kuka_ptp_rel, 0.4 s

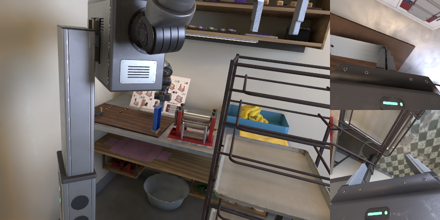R joints 8 140 21 125 -77 56 138, 301 -413 1450, 0 0 -100, 0 -100 0, 110. L joints 74 46 -122 54 -47 14 -22, 525 555 886, 0 1 -100, 78 -62 0, 2. Torso joints 924. Base. Camera -225 -862 1423, 46 83 -32, 89 -45 10

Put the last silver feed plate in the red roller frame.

R: PTP_REL {A1 -0.29, A2 0.06, A3 0.19, A4 0.00, A5 0.20, A6 -0.07, A7 0.30}
L: PTP_REL {A1 10.18, A2 3.63, A3 -1.92, A4 19.12, A5 -5.13, A6 -7.14, A7 -21.02}
L: GRIP(0.1)
